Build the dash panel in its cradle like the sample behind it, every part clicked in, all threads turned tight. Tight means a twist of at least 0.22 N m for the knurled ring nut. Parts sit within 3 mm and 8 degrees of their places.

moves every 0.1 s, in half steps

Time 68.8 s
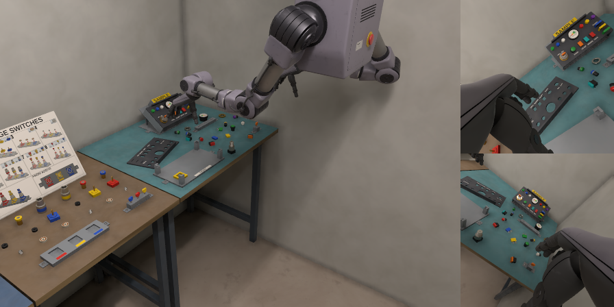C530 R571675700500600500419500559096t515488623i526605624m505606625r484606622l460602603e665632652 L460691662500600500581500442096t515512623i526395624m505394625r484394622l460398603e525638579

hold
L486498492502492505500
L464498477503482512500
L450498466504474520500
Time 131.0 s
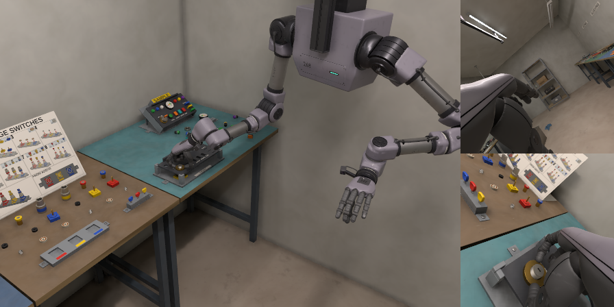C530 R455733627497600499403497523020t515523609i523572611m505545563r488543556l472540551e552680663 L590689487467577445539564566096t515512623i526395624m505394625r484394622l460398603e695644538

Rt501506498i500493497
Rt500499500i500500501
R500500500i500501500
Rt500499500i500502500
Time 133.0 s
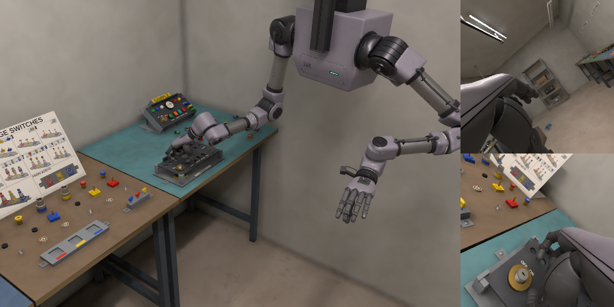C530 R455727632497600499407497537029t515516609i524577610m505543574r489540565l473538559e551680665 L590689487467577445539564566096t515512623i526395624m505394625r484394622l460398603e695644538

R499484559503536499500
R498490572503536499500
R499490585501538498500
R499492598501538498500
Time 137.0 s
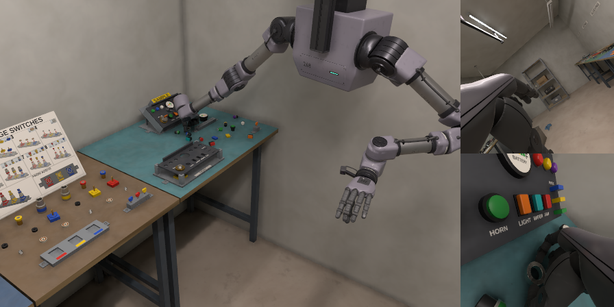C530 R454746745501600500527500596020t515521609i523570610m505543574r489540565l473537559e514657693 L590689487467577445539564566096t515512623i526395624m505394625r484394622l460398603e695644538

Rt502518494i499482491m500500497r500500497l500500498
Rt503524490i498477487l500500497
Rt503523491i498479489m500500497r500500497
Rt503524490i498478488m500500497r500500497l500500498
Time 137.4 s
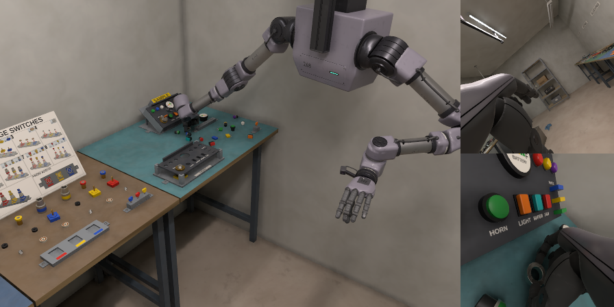C530 R454746745501600500527500596015t514524608i523567609m505543571r489540562l473537556e514657693 L590689487467577445539564566096t515512623i526395624m505394625r484394622l460398603e695644538

Rt504524490m500500497l500500498
Rm500500497r500500497l500500498
Ri498477486m500500497r500501497l500501498
hold
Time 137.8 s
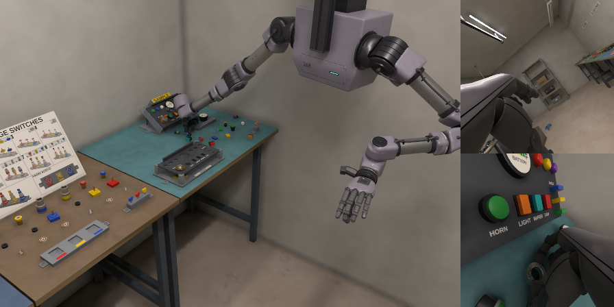C530 R454746745501600500527500596015t513525609i523567610m505543566r488541558l473538554e514657693 L590689487467577445539564566096t515512623i526395624m505394625r484394622l460398603e695644538

R500496500m500500497r500501498l500501498
R500490500
R500484500
R500480500m500501499r500501499l500501499
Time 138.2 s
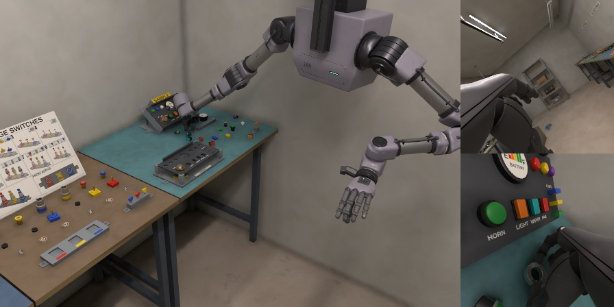C530 R454744745501600500527500596015t513525609i523567610m505543564r488541557l473538552e516657697 L590689487467577445539564566096t515512623i526395624m505394625r484394622l460398603e695644538

R499474502
R499464502
R498454495500490500500
R500450487500480500500
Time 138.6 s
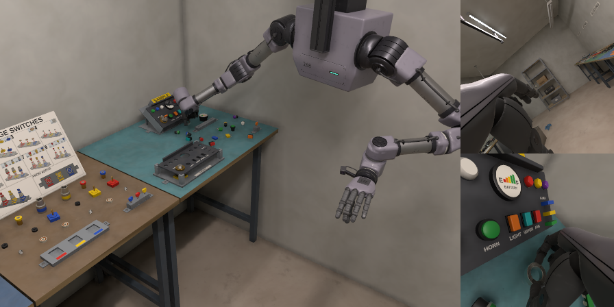C530 R454737744500600500525500597015t513525609i523567610m505544563r488542556l472539551e521652707 L590689487467577445539564566096t515512623i526395624m505394625r484394622l460398603e695644538

R501456478500470500500
R500466471498464499500
R500474467498462499500
R500476462498462499500
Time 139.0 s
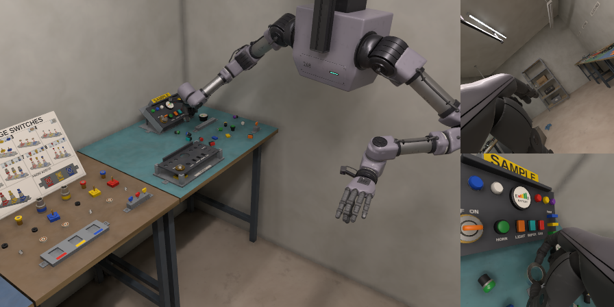C530 R454729739500600501500499600015t513525609i523567610m505544563r488542556l472539551e527642720 L590689487467577445539564566096t515512623i526395624m505394625r484394622l460398603e695644538

R499480458498462499500t506523489m500501499r500501500l500501499
R499482453498462499500
R498484446498462499500
R500486443497462501500
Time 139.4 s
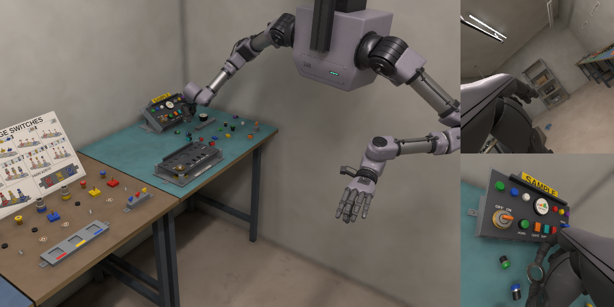C530 R454725727501600500469500595016t515525609i523567610m505545562r488543556l472540550e528633726 L590689487467577445539564566096t515512623i526395624m505394625r484394622l460398603e695644538

R500486438499462502500
R500488432500462500500
R499492425498462499500
R498494422498462499500
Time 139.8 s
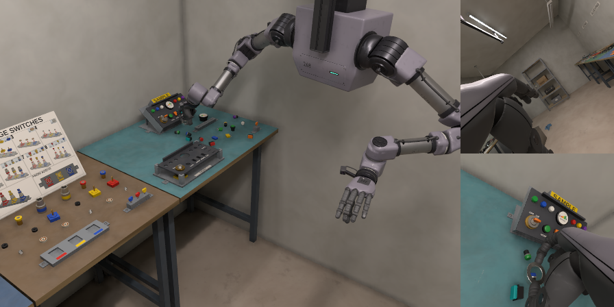C530 R454722712501600500443500582016t515525609i523567610m505545562r488543556l472540550e529632728 L590689487467577445539564566096t515512623i526395624m505394625r484394622l460398603e695644538

R499494420500462500500
R499496420500464500500
R498498418497462501500
R499500420497462501500
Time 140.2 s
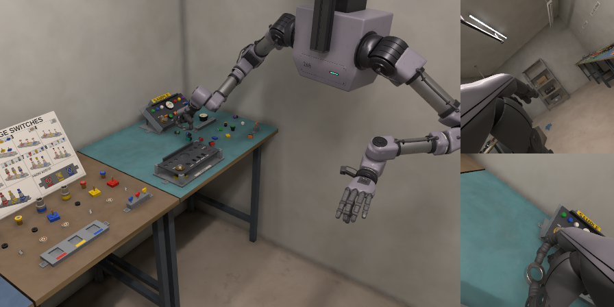C530 R454721694500600500422500563016t515525609i523567610m505545562r488543556l472540550e535641725 L590689487467577445539564566096t515512623i526395624m505394625r484394622l460398603e695644538

R501500421500462500500
R500500419500462500500
R499500420498464499500
R499500420498462499500
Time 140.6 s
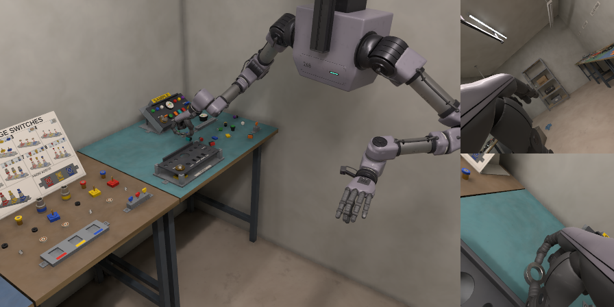C530 R454721677501600500408501539016t515525609i523567610m505545562r488543556l472540550e540652718 L590689487467577445539564566096t515512623i526395624m505394625r484394622l460398603e695644538

R499500420499462502500
R501502421499464502500
R501502421498462499500
R499502420498462499500
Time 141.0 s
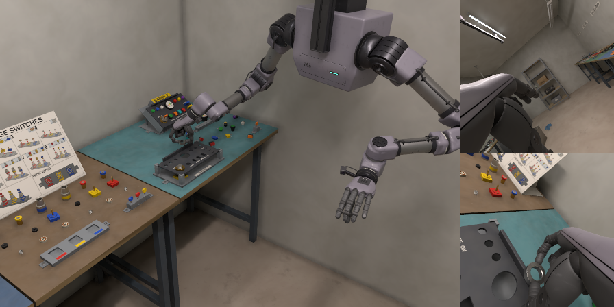C530 R454721660501600500401501511016t515525609i523567610m505545562r488543556l472540550e544662708 L590689487467577445539564566096t515512623i526395624m505394625r484394622l460398603e695644538

R499502425500462500500
R500504428500462500500
R500504432498462499500
R500506438498464499500
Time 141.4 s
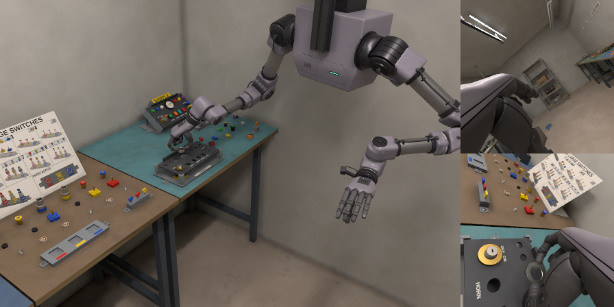C530 R454722644501600500401501483016t515525609i523567610m505545562r488543556l472540550e545669697 L590689487467577445539564566096t515512623i526395624m505394625r484394622l460398603e695644538

R499506445500464500500
R499506449500462500500
R500506456498462499500
R500506461498462499500
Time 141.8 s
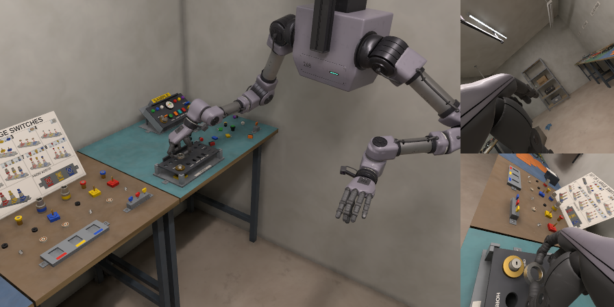C530 R454724634501600500410501456016t515525609i523567610m505545562r488543556l472540550e544672690 L590689487467577445539564566096t515512623i526395624m505394625r484394622l460398603e695644538

R501506465500462500500
R499508469499462502500
R499514473497466501500
R499518478498468499500
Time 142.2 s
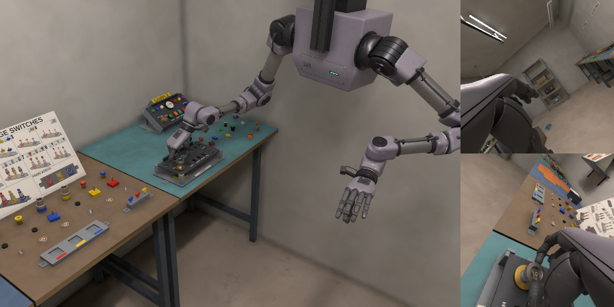C530 R454726627500600500425500434016t515525609i523567610m505545562r488543556l472540550e541673687 L590689487467577445539564566096t515512623i526395624m505394625r484394622l460398603e695644538

R500512485500480500500
R500504496500494500500
hold
hold
hold
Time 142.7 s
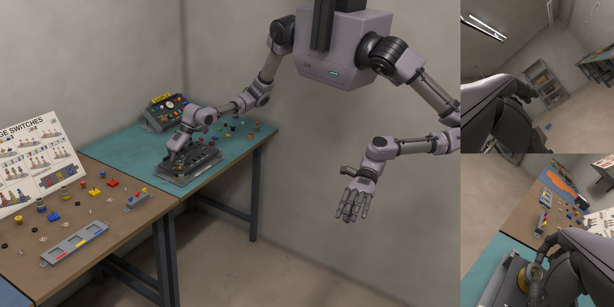C530 R454728626500600500429500429016t515525609i523567610m505545562r488543556l472540550e539673686 L590689487467577445539564566096t515512623i526395624m505394625r484394622l460398603e695644538

hold
R499502502
R497504503
R497506503
R497506501
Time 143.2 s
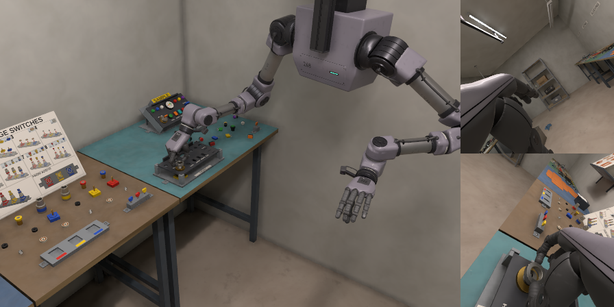C530 R454728626500600500429500430016t515525609i523567610m505545562r488543556l472540550e539673686 L590689487467577445539564566096t515512623i526395624m505394625r484394622l460398603e695644538

R500506500
R501506498
R500506500499500502500
R500506500
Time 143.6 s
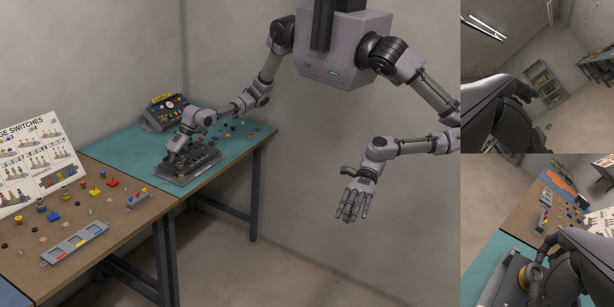C530 R454730626500600499429500430016t515525609i523567610m505545562r488543556l472540550e539673686 L590689487467577445539564566096t515512623i526395624m505394625r484394622l460398603e695644538

R502506501
R500502500
hold
hold
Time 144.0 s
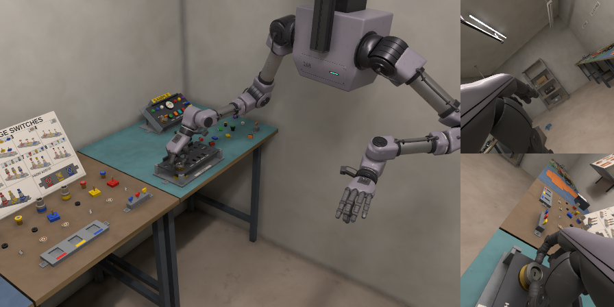C530 R454730626500600499429499430016t515525609i523567610m505545562r488543556l472540550e540673686 L590689487467577445539564566096t515512623i526395624m505394625r484394622l460398603e695644538

R500502500501500498500
R500504500
hold
R500502500
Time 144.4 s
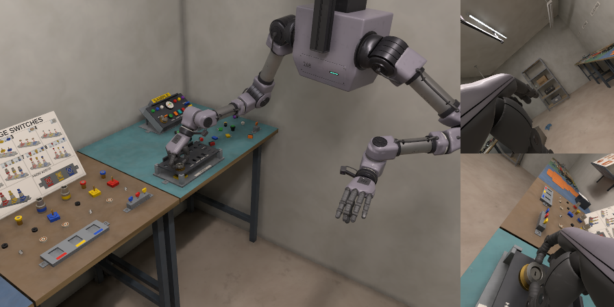C530 R454731626500600500429500430016t515525609i523567610m505545562r488543556l472540550e539673685 L590689487467577445539564566096t515512623i526395624m505394625r484394622l460398603e695644538

hold
hold
R502502501502542501500t504522490i498479488
R503502503502586501500t504520491i498480489
R506502501500602500500
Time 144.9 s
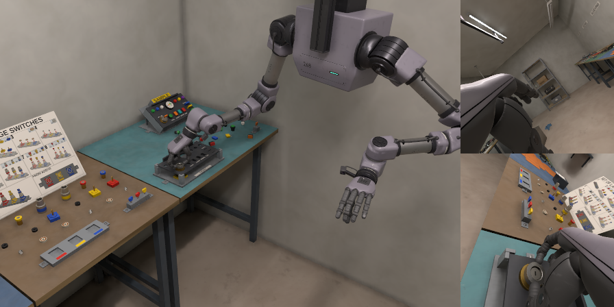C530 R454731627501600500411501454016t515525609i523567610m505545562r488543556l472540550e545676680 L590689487467577445539564566096t515512623i526395624m505394625r484394622l460398603e695644538

R504502502500604500500t504519491i499481490
R504502500502608501500t504518492
R504502500504608502500i499482491
R504502500502604501500
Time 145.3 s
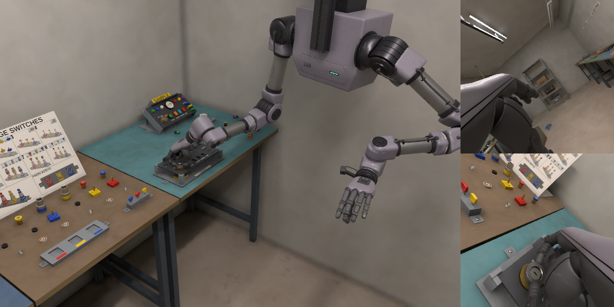C530 R455731627500600499408501538016t515525608i523567610m505545562r488543556l472540550e549680661 L590689487467577445539564566096t515512623i526395624m505394625r484394622l460398603e695644538

R503502497502604501500
R503502497503604499500
R503502497503604499500
R502500496503606499500
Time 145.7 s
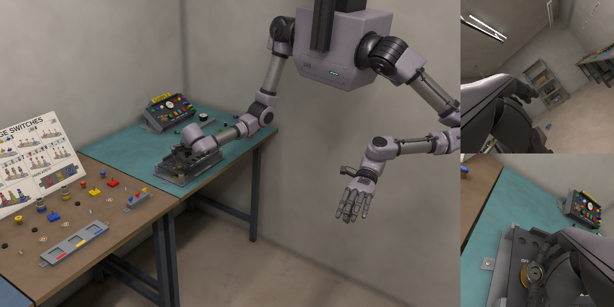C530 R456731626500600500460500592016t515525608i523567610m505545562r488543556l472540550e540678644 L590689487467577445539564566096t515512623i526395624m505394625r484394622l460398603e695644538

R502500496501604498500
R500500496500606500500
R500500496503598499500
R501500498501562498500
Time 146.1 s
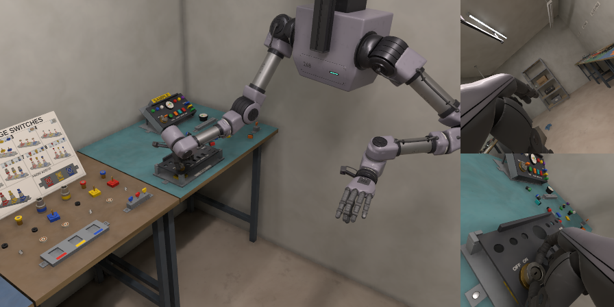C530 R456731625500600500530500595016t515525608i523567610m505545562r488543556l472540550e523669633 L590689487467577445539564566096t515512623i526395624m505394625r484394622l460398603e695644538

R500500500501524498500
hold
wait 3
Rt501509497i499491496
Rt499500500i500499500
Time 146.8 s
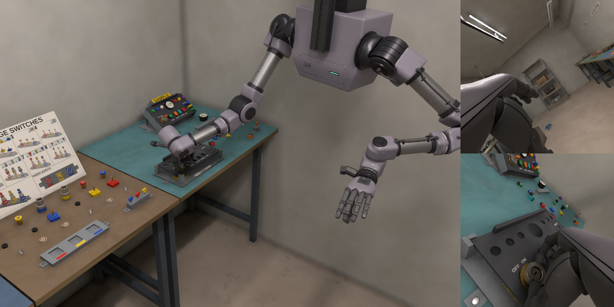C530 R456731625500600500534500594016t515525608i523567610m505545562r488543556l472540550e520667632 L590689487467577445539564566096t515512623i526395624m505394625r484394622l460398603e695644538

R499500502500498500500t500499500i500501500
R500500500500490500500
R499502502500452500500t501499500i500501500
R500502504498412499500t500498500i500501500
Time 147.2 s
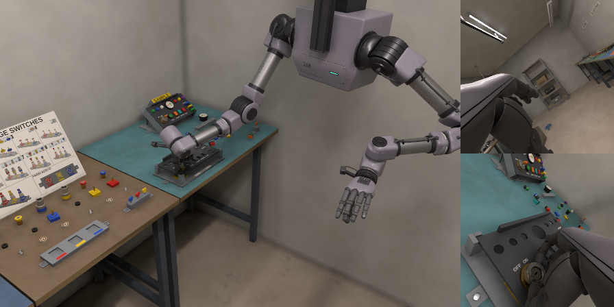C530 R455731626500600500519500598018t515523609i523569610m505545562r488543556l472540550e524669634 L589689487467577445539564566096t515512623i526395624m505394625r484394622l460398603e695644538

R502502505498394499500t500494500i500505500m500500501
R500500504500388500500t500492501i501507500m500499505r500498504l500499504
R497500503499390502500t500495500i500505500m500499506r500497507l501498506
R496500500499388502500t500500499m500500506l501498506
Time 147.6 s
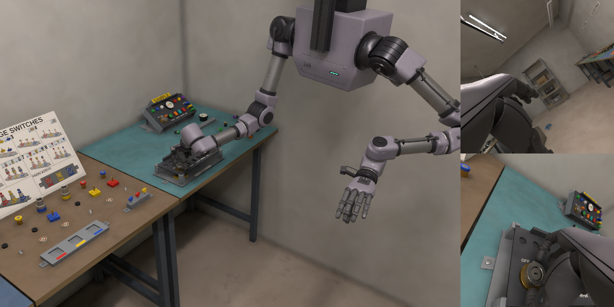C530 R455731626501600500451500587028t515517609i523574610m505544565r488542558l472539553e541678645 L590689487467577445539564566096t515512623i526395624m505394625r484394622l460398603e695644538

R497500503499386502500t500502499m500500506r500499505l500499504
R497500501497388501500m500499505r500500504l500499503
R496500500497388501500m500499504
R495498498497388501500
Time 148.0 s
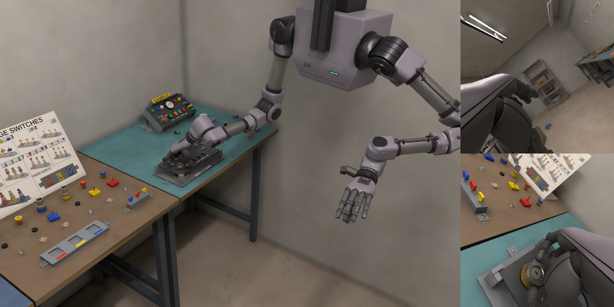C530 R455731627501600501401501513026t515518608i523575610m505543573r489540566l473537559e549680664 L590689487467577445539564566096t515512623i526395624m505394625r484394622l460398603e695644538

R495498498497386501500l500500501
R495498498498386499500
R497498497496388498500
R498498495496386498500
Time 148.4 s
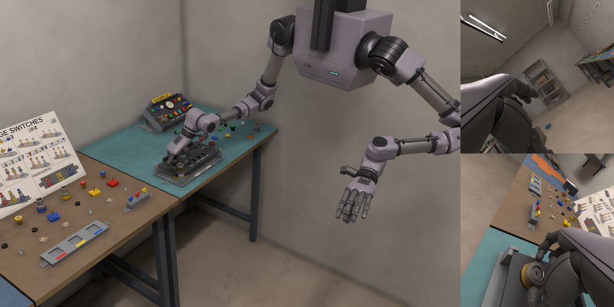C530 R454732626500600502424501435026t515518608i523575610m505543574r489540566l473537560e541675683 L590689487467577445539564566096t515512623i526395624m505394625r484394622l460398603e695644538

R498498495496388498500
R498496495496386498500
R498496495496386498500
R500496496497388497500
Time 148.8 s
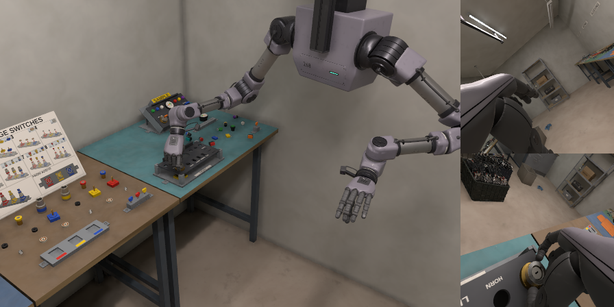C530 R454732626499600502486501401026t515518608i523575610m505543574r489540566l473537560e523668684 L590689487467577445539564566096t515512623i526395624m505394625r484394622l460398603e695644538

R501496494497386497500
R503496493497396497500t500503500i500498499
R502496495499434497500t500506500i499494499
hold
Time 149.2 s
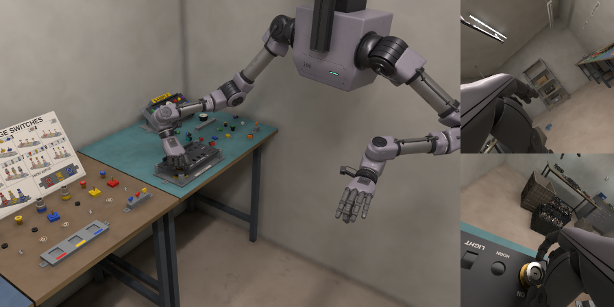C530 R454731625500600499559500419024t515519608i523574610m505543574r489540566l473537560e510664666 L589689487467577445539564566096t515512623i526395624m505394625r484394622l460398603e695644538

Ri500495500
R502500501501510498500i499495500
R500500500500548500500t500497500i500499500
R498502504500588500500t501504499i500494498m500500499r500500499l500500499
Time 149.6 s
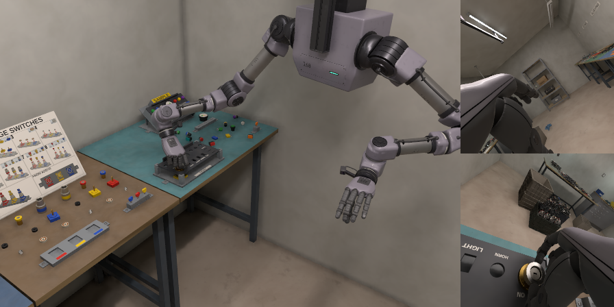C530 R454731624500600500550500413018t515522608i523568610m505543574r489540566l473537560e512665670 L589689487467577445539564566096t515512623i526395624m505394625r484394622l460398603e695644538

R499502506500608500500t501512496i499489494m500500497r500500497l500500497
R498500504499614502500t502517495i499484492
R499500502499612502500m500500497r500500497l500500497
R498500504499612502500t503517494i499483492m500500497r500500497l500500498
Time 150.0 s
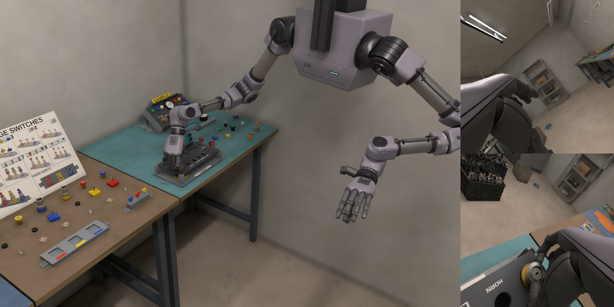C530 R454731626501600501481501402015t515525608i523567609m505543571r489540563l473537557e528669686 L590689487467577445539564566096t515512623i526395624m505394625r484394622l460398603e695644538

R501500503499612502500m500500497l500500498
R501500503499614502500m500500497r500500497l500500498
R501500503501612503500t502516494i498482491m500500497l500501498
R501500503503614503500m500500497r500501497l500501498
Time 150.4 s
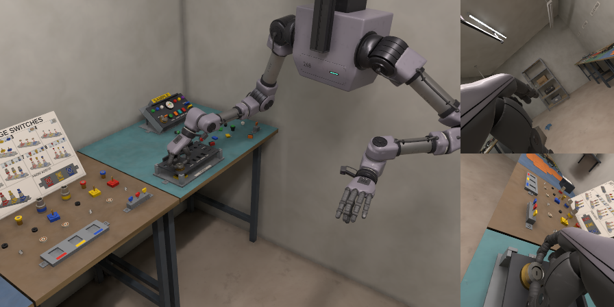C530 R454731626502600500410501456015t515525608i523567609m505544567r489540559l473538554e545677679 L590689487467577445539564566096t515512623i526395624m505394625r484394622l460398603e695644538

R502500501503612503500
R504500502501614503500m500501497r500501498l500501498
R504500502502614501500
R504500500503614499500
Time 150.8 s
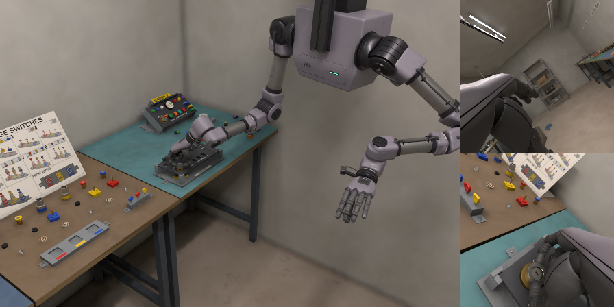C530 R455731627501600499404501528015t515525608i523567610m505544564r488542557l473539552e549680659 L590689487467577445539564566096t515512623i526395624m505394625r484394622l460398603e695644538

R503500499504610500500m500501499r500501499l500501499
R503500499504612500500
R503500497502612501500
R503500497502614501500
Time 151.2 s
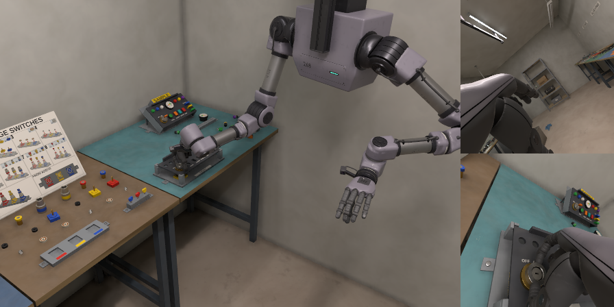C530 R455731626500600499455500589016t514525608i523567610m505545563r488542556l472540551e537676641 L590689487467577445539564566096t515512623i526395624m505394625r484394622l460398603e695644538

R503500497501612498500
R502498496501602498500
R501498498501564498500
R502498501501522498500
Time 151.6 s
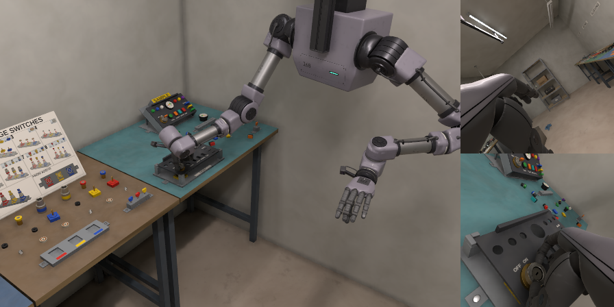C530 R456731626500600500533500594016t514525608i523567610m505545563r488543556l472540551e520667633 L589689487467577445539564566096t515512623i526395624m505394625r484394622l460398603e695644538

R502498501500504500500
hold
hold
R500500500500498500500t503513495i499486493
Rt501504499i500495498
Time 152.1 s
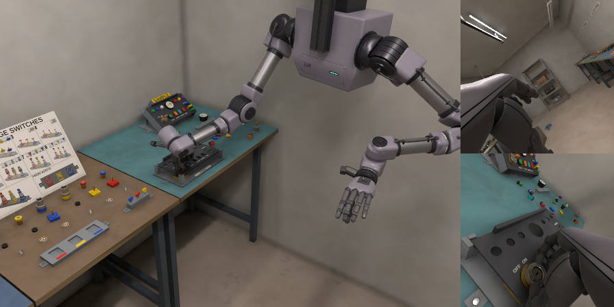C530 R456731626500600500535500594016t514525608i523567610m505545563r488543556l472540551e520667632 L590689487467577445539564566096t515512623i526395624m505394625r484394622l460398603e695644538

R500498500500498500500t500499500i500501500
R500498500500490500500
R501500503500454500500t500499500i500501500
R501502503500414500500t500499500i500501500
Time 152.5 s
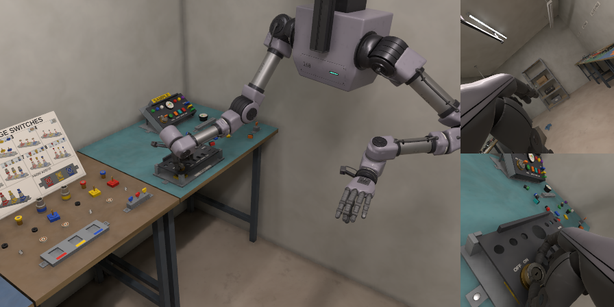C530 R455731626500600500520500598018t514523609i523568610m505545563r488543556l472540551e524669634 L589689487467577445539564566096t515512623i526395624m505394625r484394622l460398603e695644538

R503502503500396500500t499497500i500503500
R500502504500392500500t500492500i501508499m500499503r500499503l500499502
R496500505499388502500t501494500m500498507r500498506l501498505
R495500502499388502500t501498500i500503500m500498507r500498506l501498507
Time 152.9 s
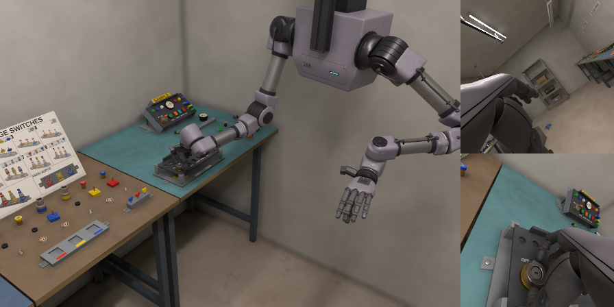C530 R455731626501600500445500583028t515517609i523575610m505544566r488541559l473539553e541678645 L590689487467577445539564566096t515512623i526395624m505394625r484394622l460398603e695644538

R497500503499388502500m500499507r500499506l500499505
R495498502497390501500i500499500m500500505l500500504
R496498500497390501500r500500503
R495498498497390501500
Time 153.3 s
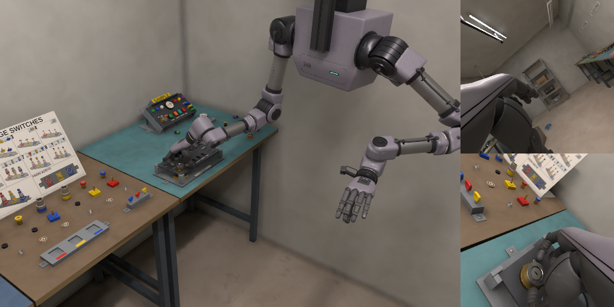C530 R455731627501600501401501517026t515518609i523575610m505543573r489540565l473538559e549680663 L590689487467577445539564566096t515512623i526395624m505394625r484394622l460398603e695644538

R496500498497388501500m500500501
R496498498497388501500
R497498497498388499500
R495496496496390498500
